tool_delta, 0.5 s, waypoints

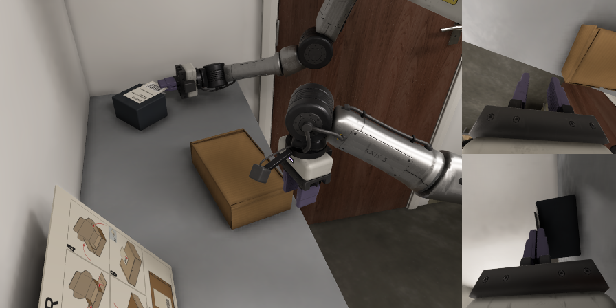R -220 611 1114, -93 0 -36, 0 100 0, 0. L 121 525 545, -1 100 -1, -42 1 91, 34. Base. Camera 686, -1 62 78, 100 1 0

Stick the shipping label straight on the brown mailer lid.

R499476490500500500499 L500500500
